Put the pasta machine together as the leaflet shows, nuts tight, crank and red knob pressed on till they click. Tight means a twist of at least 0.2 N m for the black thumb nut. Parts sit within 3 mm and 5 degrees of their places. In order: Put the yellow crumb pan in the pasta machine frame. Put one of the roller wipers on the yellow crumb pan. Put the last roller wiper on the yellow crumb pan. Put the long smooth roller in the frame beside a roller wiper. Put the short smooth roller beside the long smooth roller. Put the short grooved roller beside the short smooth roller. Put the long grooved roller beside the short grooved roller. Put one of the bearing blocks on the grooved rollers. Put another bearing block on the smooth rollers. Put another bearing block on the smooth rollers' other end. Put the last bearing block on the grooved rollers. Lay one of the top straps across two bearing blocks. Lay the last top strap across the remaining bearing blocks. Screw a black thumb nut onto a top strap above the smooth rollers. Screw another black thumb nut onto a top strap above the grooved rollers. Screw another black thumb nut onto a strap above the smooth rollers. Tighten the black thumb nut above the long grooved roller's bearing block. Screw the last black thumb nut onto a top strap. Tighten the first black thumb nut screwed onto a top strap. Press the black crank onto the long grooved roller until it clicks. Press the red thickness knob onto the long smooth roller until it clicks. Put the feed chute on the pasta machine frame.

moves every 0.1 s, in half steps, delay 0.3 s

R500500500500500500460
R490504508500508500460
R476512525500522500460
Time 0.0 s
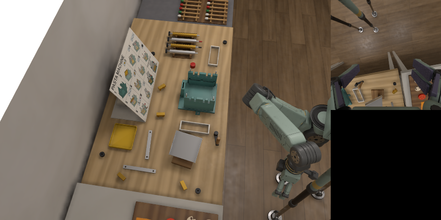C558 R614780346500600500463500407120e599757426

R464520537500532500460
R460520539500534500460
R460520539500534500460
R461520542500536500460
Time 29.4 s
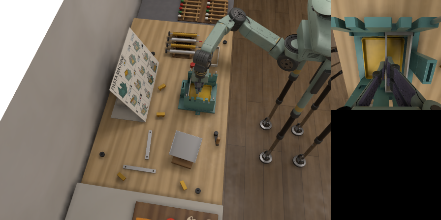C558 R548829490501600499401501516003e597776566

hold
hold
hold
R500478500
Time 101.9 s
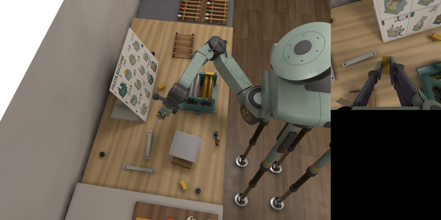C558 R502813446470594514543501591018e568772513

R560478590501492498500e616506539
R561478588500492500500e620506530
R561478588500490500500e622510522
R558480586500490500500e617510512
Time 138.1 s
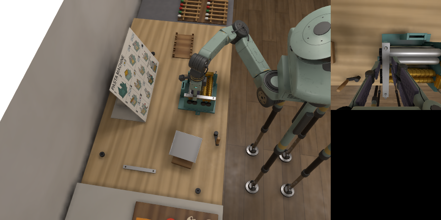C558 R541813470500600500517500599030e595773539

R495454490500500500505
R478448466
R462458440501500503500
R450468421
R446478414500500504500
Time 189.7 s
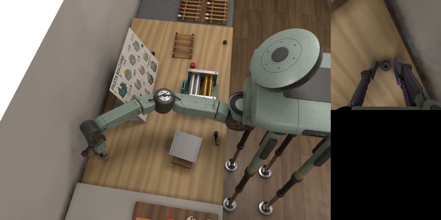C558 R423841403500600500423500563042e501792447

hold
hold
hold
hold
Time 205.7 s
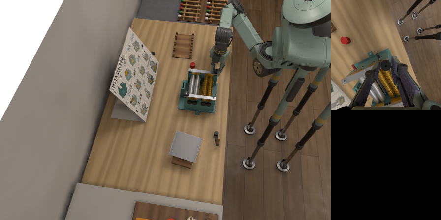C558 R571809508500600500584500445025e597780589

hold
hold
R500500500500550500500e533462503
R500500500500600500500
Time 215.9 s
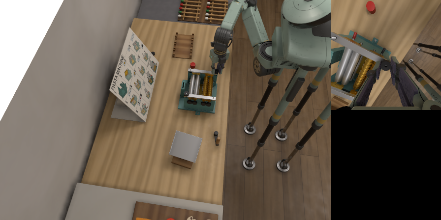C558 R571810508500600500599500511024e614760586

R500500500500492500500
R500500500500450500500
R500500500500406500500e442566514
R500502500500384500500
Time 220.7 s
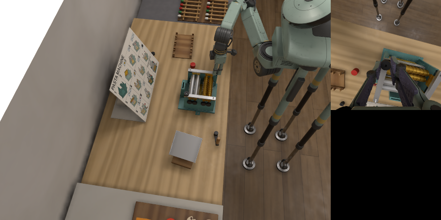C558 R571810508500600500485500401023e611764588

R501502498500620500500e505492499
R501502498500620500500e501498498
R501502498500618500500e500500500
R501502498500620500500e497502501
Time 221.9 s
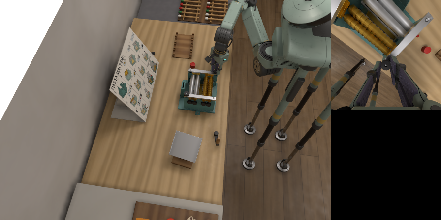C558 R571810508500600500469500595023e611764587

R499502497500620500500e497502501
R498502499500620500500e496504500
R498502499500620500500e507492497
R498502499500622500500e512486496
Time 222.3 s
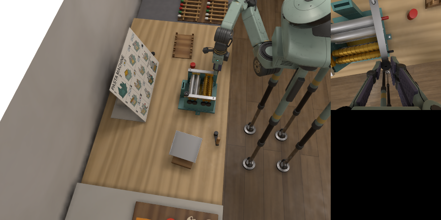C558 R571810508500600500554500584023e611764587

R498502499500614500500e527468490
R500502500500568500500
R500502500500528500500
hold
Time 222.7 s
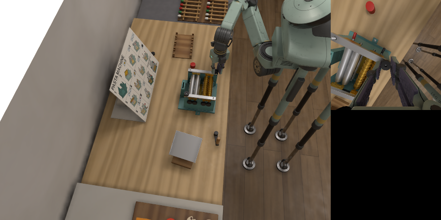C558 R571810508500600500599500511023e614760586

hold
R498502499500498500514
hold
hold
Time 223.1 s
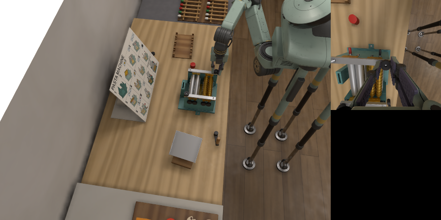C558 R571810508500600500599500489023e616758586

hold
hold
hold
R500478500
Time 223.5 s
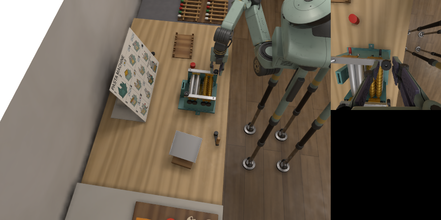C558 R571810508500600500599500489038e616758586

R495460504500496500505
R474462520500486500500e487508502
R451478536500476500500e476526509
R432496548500468500500e469538512
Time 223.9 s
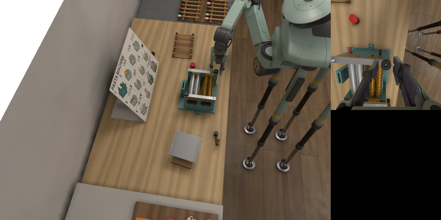C558 R571807508500600500600500490038e616757585

R426510554502464501500e467544513
R422514556502464501500e465546512
R422516556502464501500
R422516556502464501500
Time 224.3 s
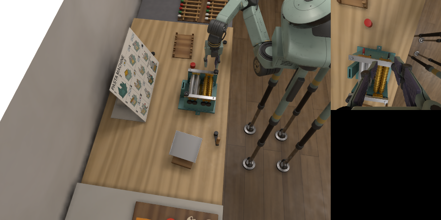C558 R559803516500600499600500509043e610765588

R422516556502462501500
R422516556502462501500e481508496
R422516556501464503500e484500492
R423514554501464503500
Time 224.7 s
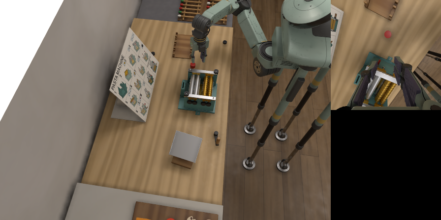C558 R543806528501600500594499535043e603773589

R420516555501464503500
R419518557501464503500e473500486
R421516558502462501500e472492481
R421512558501462503500
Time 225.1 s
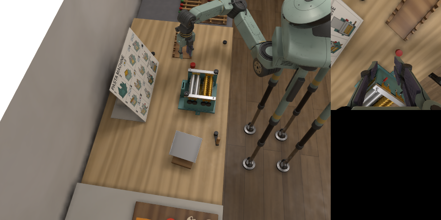C558 R526810540501600500581500559043e597776587

R419514557501464503500
R422516556501464503500
R423516554502464501500
R423518554502464501500
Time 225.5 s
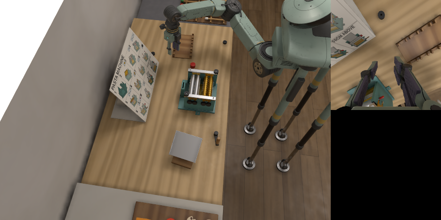C558 R509813552501600499561500579043e589777582

R424522552502464504500
R434538547502464504500
R448554536501468503500
R468562523501476503500
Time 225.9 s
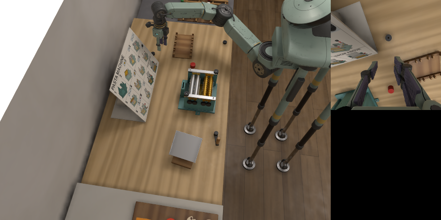C558 R493817564501600499538500592043e577780574

R484556511503486502500
R495534504502494501500
R497510501501498503500
hold
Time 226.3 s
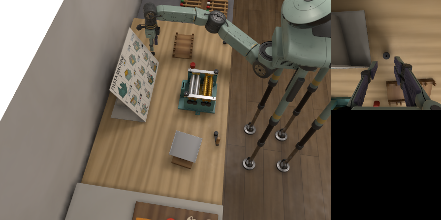C558 R484828570501600499518500598043e572786571

hold
hold
R501516498
R501534498
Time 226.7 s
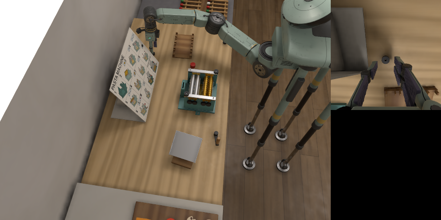C558 R483831570500600500517500599043e572787572

R498540499
R498536499
R500528500
R501520503
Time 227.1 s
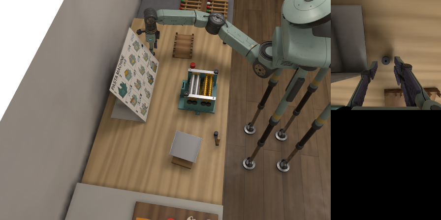C558 R483835570500600500517500599043e573790573

R499510502
R500502500
hold
R500500500500500500460
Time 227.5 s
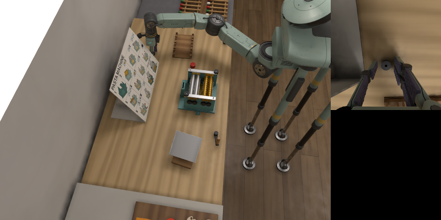C558 R483841570500600500517500599043e573792574

R500500500500500500460
R500500500500500500460
R500500500500500500461
hold
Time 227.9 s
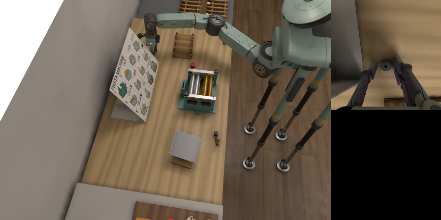C558 R483841570500600500517500599039e573792574

hold
hold
hold
hold
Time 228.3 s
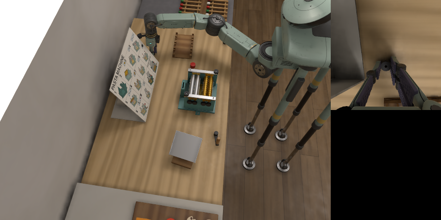C558 R483841570500600500517500599024e573792574

hold
R503470499500498500500
R504438500500492500500
R516414500500474500500
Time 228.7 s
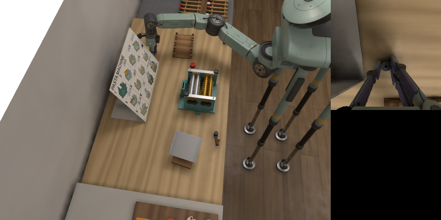C558 R483841570500600500517500599023e573792574

R529408499501456498500
R539418500501442498500
R543436498498432499500
R545454499498430499500
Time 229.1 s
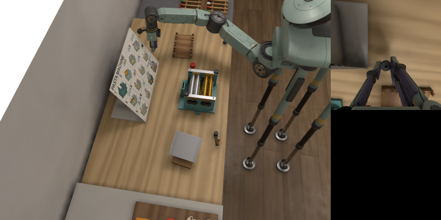C558 R486825570500600501499499600023e575784574

R544462496499432497500
R544464493499432497500e535472516
R543466491500430500500e536470517
R542466488500430500500
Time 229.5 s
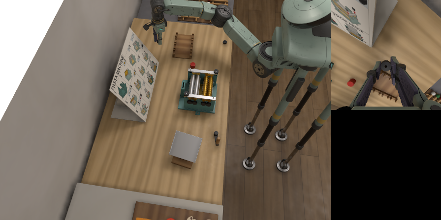C558 R496813570500600500450500587023e582779578

R540470484498430499500
R538472479499432497500
R539472474499430497500
R536472471500432500500e522482506
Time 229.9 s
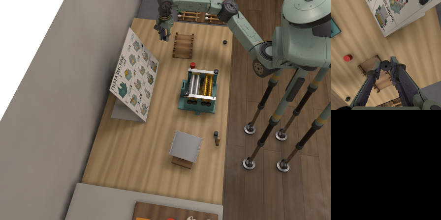C558 R505806567499600500414499551023e589774582

R536474468500430500500e526474504
R535476465498432499500e520480502
R534478460498432499500e510496503
R531480456498430499500
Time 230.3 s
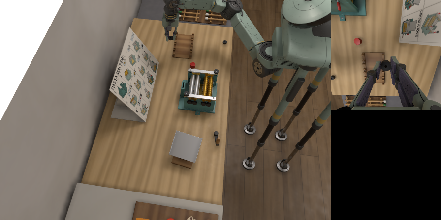C558 R513800561499600501400499501023e595771584

R532482451501430498500e505488499
R530482446501430498500e509476493
R527484444498434499500e501486494
R527486439498432499500
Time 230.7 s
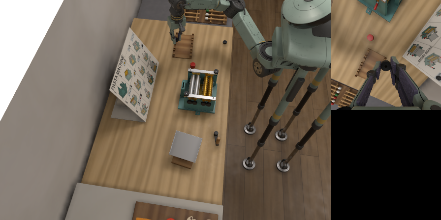C558 R520796551500600500413500450023e597769584

R525486438500432500500
R526486437500432500500e490490489
R528488438498430499500e494482487
R528486438498432499500e485490486
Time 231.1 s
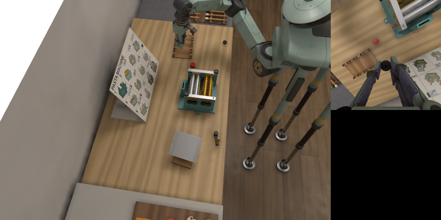C558 R526792538499600500449500414023e596768583

R526488437498432499500e473504486
R524496440501430498500
R523506446500430500500
R517520456498432499500e481514493
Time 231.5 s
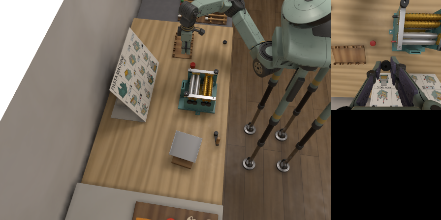C558 R532789525500600500498500400023e593766580

R512534468498434499500e494508499
R510546480500446500500e493524508
R505552491500460500500e491534511
R499534497498478499500e493526508
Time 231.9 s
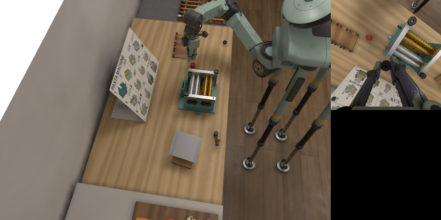C558 R536793515500600500547500412023e589769579

hold
hold
hold
hold
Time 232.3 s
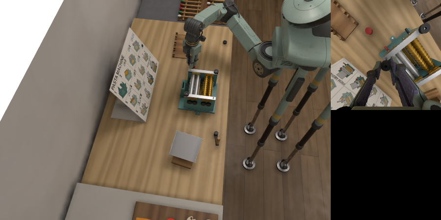C558 R537801514500600499564499423023e587774580

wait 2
R503502499
R503504499
R500508500
R500512500
R500518500
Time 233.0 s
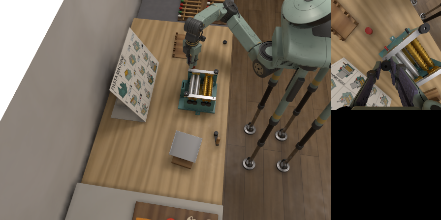C558 R537801514500600500563500423023e587774580

R500522500
R500522500
R500518500
R500514500
